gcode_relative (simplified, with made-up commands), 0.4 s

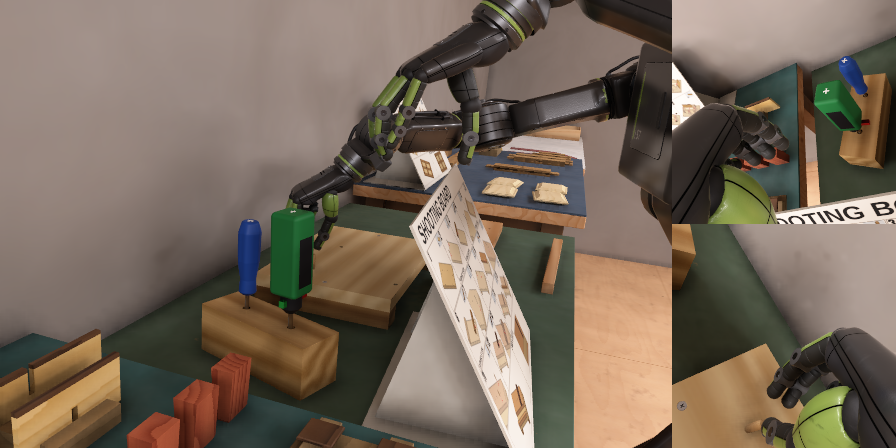R 634 82 101, 5 -1 -100, 93 36 4, 15, tips 15 32 124, 24 62 125, 6 62 125, -10 40 66, -21 39 60. L 439 398 321, 0 0 -100, -98 -20 0, 73, tips 15 -3 124, 21 -91 125, 4 -91 125, -12 -91 122, -27 -89 109. Base. Camera 414 1060 408, 17 -95 -26, -98 -19 7

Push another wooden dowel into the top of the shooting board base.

T1 G91 G1 X6.1 Y1.4 Z-8.8 A0.0 B1.6 C0.0 S15.3
T2 G91 G1 X0.2 Y0.0 Z-0.1 A0.0 B0.0 C0.0 S73.0
